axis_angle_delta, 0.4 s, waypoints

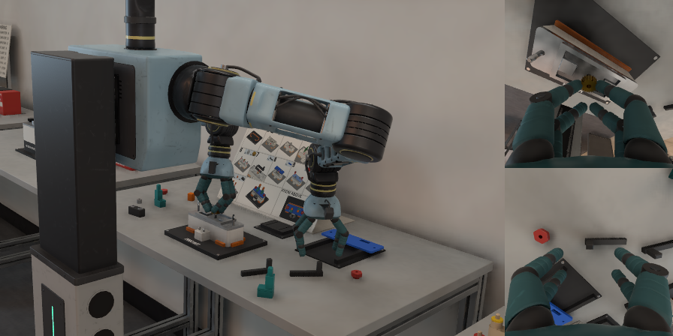R 394 -233 882, 0 0 -100, -80 60 0, 70, tips 19 -43 131, 19 43 131, -19 43 131, -19 -43 131. L 318 73 916, -18 -10 -98, 51 -86 -1, 16, tips 18 16 131, 19 -16 131, -19 -10 129, -19 9 129. Base. Camera -663 -1141 1422, 66 71 -25, 74 -67 4

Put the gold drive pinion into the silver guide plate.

right position: 0.0 0.1 0.0; rotation: -0.95 -0.02 -0.32 0.2; gripper: 7.0; thumb: 0.0 -0.1 0.0; index: 0.0 0.1 0.0; middle: 0.0 0.1 0.0; ring: 0.0 -0.1 0.0
left position: 0.0 0.1 -0.4; rotation: -0.72 -0.26 -0.64 0.4; gripper: 0.1; thumb: 0.0 -0.5 -0.2; index: 0.0 0.7 -0.3; middle: 0.0 0.0 0.0; ring: 0.0 0.0 0.0
base: 0.0 0.0 0.0
